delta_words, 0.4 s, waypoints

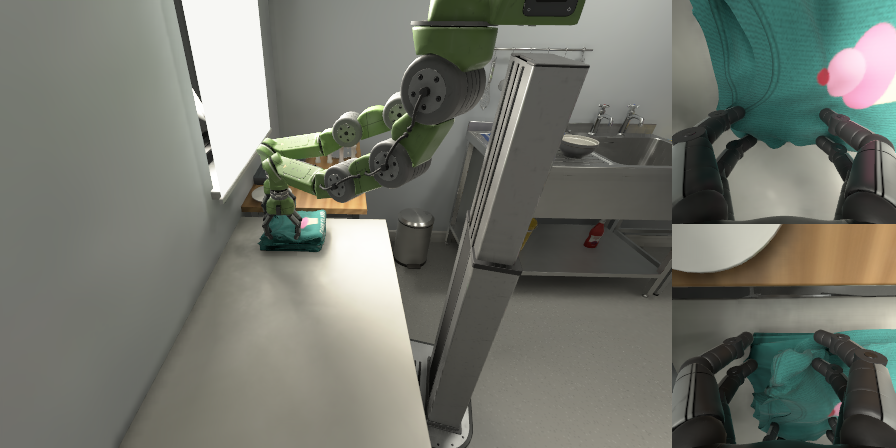R -216 652 1129, 7 100 0, 100 -7 -1, 67, tips 18 -42 147, 18 41 146, -18 42 146, -18 -41 146. L -185 649 971, 0 100 0, 100 0 -1, 82, tips 18 47 146, 18 -51 146, -18 -40 147, -18 48 146. Base. Camera 711, 0 53 85, 100 -1 0

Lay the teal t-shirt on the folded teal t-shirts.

R down 2 tipright 1t500500500m500496500r500500500 L left 6 down 1 near 1 tipaway 0 close 68t500469494i500546491m500540488r500457491 B500500500
